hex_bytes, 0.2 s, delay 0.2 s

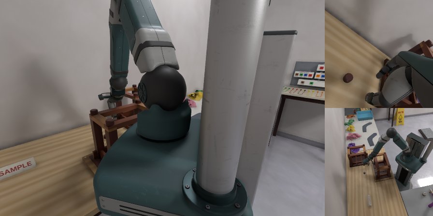R -269 330 802, 1 100 0, -51 0 86, 25, tips 15 19 124, 15 74 125, 7 44 74. Base. Camera 1267, 0 33 94, 100 0 0

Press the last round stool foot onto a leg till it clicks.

8B189A9887FF8007B0BD3800800800800800800800800800800800800
